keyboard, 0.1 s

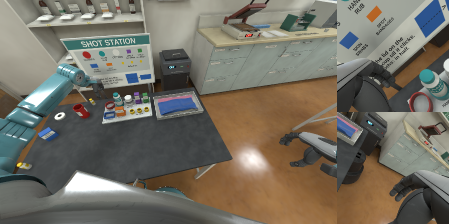R 435 406 139, 0 100 0, 23 0 97, 62, tips 15 8 124, 21 86 125, 4 85 125. L -406 455 514, -1 100 0, 24 1 -97, 71, tips 15 -4 124, 21 -90 125, 4 -90 125. Base. Camera 610, 0 78 63, 100 0 0

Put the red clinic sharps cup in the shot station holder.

L> a16 s7 z2
